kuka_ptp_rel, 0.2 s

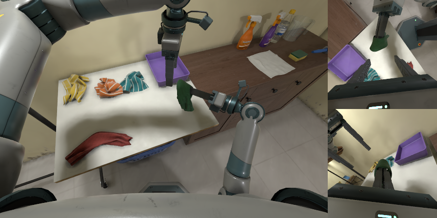R joints 3 1 11 129 68 -80 8, 539 -95 982, 55 82 -16, 44 -45 -78, 4. L joints 94 13 -82 101 95 -97 -12, 538 -29 1071, 0 0 -100, -98 19 0, 90. Torso joints 733. Base. Head 0 56. Camera 126 0 1446, 56 0 -83, 0 -100 0

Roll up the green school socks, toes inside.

R: PTP_REL {A1 0.19, A2 -0.40, A3 0.12, A4 0.45, A5 -1.02, A6 -0.79, A7 4.43}
R: GRIP(0.0)
L: PTP_REL {A1 -0.13, A2 0.13, A3 -0.09, A4 0.41, A5 -0.10, A6 0.11, A7 1.19}
